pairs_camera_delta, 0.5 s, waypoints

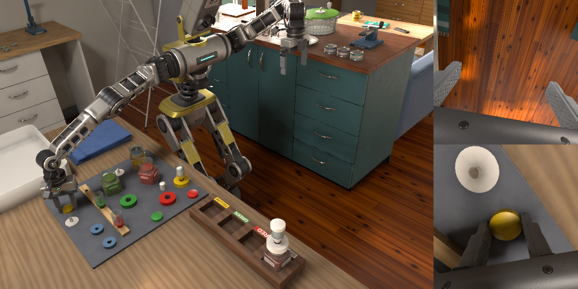R -533 225 1305, 8 83 55, -96 21 -19, 39. L 301 -304 1419, 8 83 56, 76 -41 51, 110. Base. Camera 894, -8 -83 -56

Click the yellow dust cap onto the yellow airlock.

R: position x=+0 y=-21 z=-13 rotation rx=-0.1 ry=+0.1 rz=+0.0 grip=-9 | L: position x=+0 y=+0 z=+0 | base forward=+0 left=+0 turn_left=+0.0
